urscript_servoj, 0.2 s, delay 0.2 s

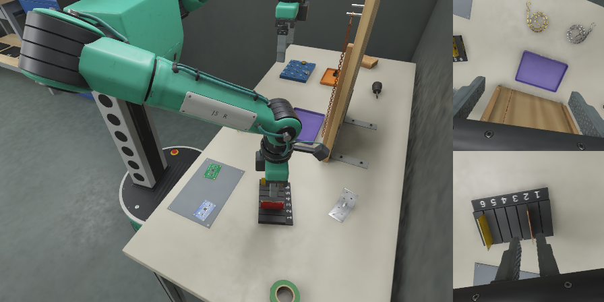R joints -54 139 32 92 119 -60 15, 630 -363 101, 1 1 -100, 25 -97 0, 20. L joints 113 9 -91 80 -68 97 -109, 576 -47 313, 0 0 -100, 0 100 0, 110. Torso joints 558. Camera 692 -783 645, -28 65 -70, 94 34 -6
servoj([-0.9407, 2.4181, 0.5645, 1.6077, 2.0727, -1.0422, 0.2582]) # right
rq_move(208) # right
servoj([1.9687, 0.1638, -1.5816, 1.3897, -1.1947, 1.6919, -1.8943]) # left
rq_move(0) # left
set_torso([0.558])

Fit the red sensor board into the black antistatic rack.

servoj([-0.9608, 2.4239, 0.5601, 1.6031, 2.0665, -1.0279, 0.2650]) # right
